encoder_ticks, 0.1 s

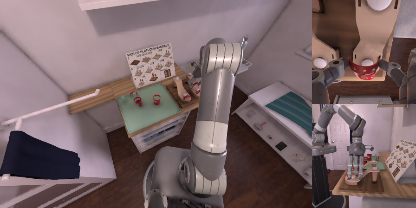R joints -5 42 -14 80 -9 68 26, 706 -59 103, 2 -3 -100, 56 -82 4, 59, tips 0 -43 176, 30 103 173, 0 40 178, -30 98 176. Torso joints 813. Camera 11 167 757, 56 9 -82, 15 -99 0
1992,2528,1883,2954,1941,2826,2345,59,0,-43,176,30,103,173,0,40,178,-30,98,176,813

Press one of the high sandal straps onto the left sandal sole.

2004,2539,1884,2957,1949,2805,2341,44,0,-26,173,30,108,169,0,17,172,-30,98,176,813
